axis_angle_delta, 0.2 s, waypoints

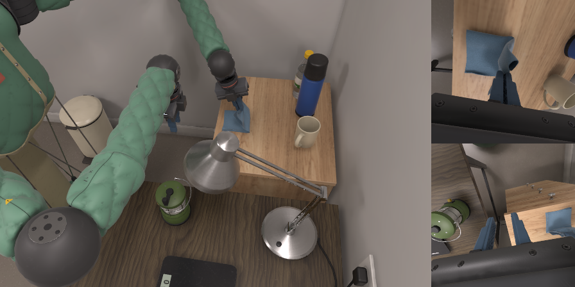R 599 48 974, 0 -1 -100, 0 100 -1, 30. L 778 254 853, 30 1 -95, 95 4 30, 3. Camera 864 -566 1736, -13 58 -80, 99 16 -5

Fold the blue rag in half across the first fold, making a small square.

right position: 0.1 0.0 0.0
left position: -2.8 -0.1 -2.4; rotation: -0.03 -1.00 0.00 3.5; gripper: 0.0
